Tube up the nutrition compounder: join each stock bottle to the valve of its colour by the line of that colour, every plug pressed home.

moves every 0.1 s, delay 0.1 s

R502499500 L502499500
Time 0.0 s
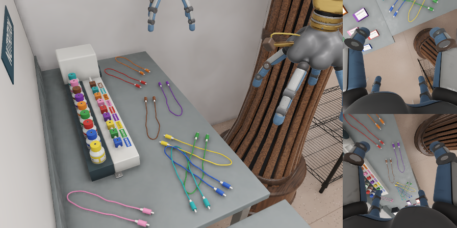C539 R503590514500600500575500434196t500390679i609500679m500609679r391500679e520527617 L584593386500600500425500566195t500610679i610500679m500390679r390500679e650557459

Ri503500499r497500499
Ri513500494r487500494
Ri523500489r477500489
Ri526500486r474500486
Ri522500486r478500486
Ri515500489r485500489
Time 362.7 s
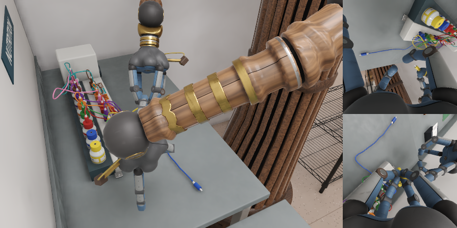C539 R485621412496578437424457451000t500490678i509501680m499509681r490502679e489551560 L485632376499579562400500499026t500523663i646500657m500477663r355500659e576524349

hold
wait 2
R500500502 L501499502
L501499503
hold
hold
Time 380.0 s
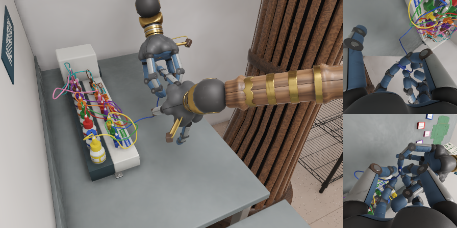C539 R500617428522577440452455425028t500476679i524500679m500524679r476500679e482541572 L503629421467564569410500457006t500513661i616500677m501487660r371500671e618539348

R501502499499500500500
R502504497498500499500t500503500i496500500m500497500r503500500
R503507495498500499500t500505500i494500500m500495500r505500500
R503509495498500499500t500506500m500495500r505500500
R503507495t500506500i494500500m500494500r506500500
R503505497499500500500t500506500i494500500m500494500r506500500
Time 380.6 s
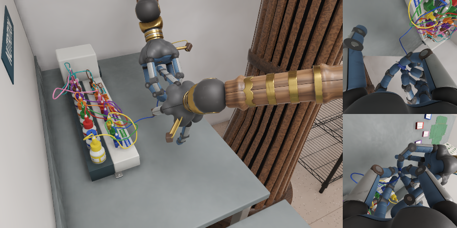C539 R501620425523575438451454426020t500481679i519500679m500520679r480500679e484543571 L503629421467564569410500457006t500513661i616500677m501487660r371500671e618539348

Rt500506500i494500500m500494500r506500500
Rt500506499i493500499m500494499r506500499
Rt500501499i493500499m500494499r506500499
Ri498500499m500494499r506500499
Rm500494500r504500500
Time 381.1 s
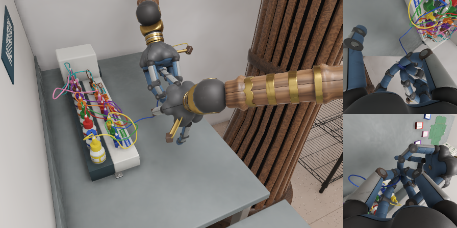C539 R502622424524574437451453427006t500487679i513500680m500513679r487500679e484544570 L503629421467564569410500457006t500513661i616500677m501487660r371500671e618539348

Rt500501500i496500498m500497499r502501499
Rt500508496i485500492m500488492r512501492
Rt500516490i474500484m500478484r523501484
Rt500518489i472500482m500475482r526501482
Rt500514492i477500486m500480486r521500486
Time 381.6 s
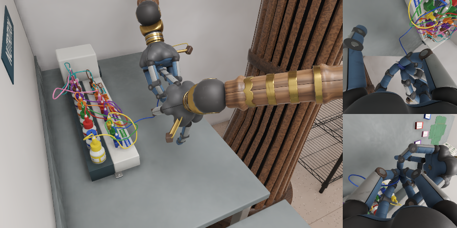C539 R502622424524574437451453427001t500488678i510500679m500509679r490500679e484544570 L503629421467564569410500457006t500513661i616500677m502487660r371500671e618539348

hold
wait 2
Lt500487489m498520484
Lt500495497m499508495
Lt500501500m501500500
Lm500499500
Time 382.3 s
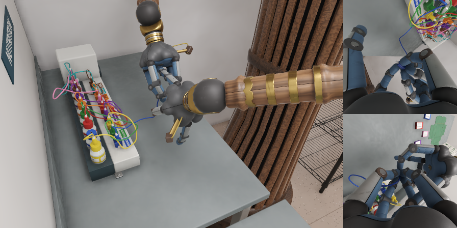C539 R502622424524574437451453427001t500489678i510500679m500510679r490500679e484544570 L503629421467564569410500457007t500514662i616500677m501487661r371500671e618539348

Lt500501499m500499499
Lt500502499m500498499
Lt500506499i505500497m500494499r497500498
Lt500507500i517500491m499492501r492500494
Lt500505501i520500488m499494502r489500492
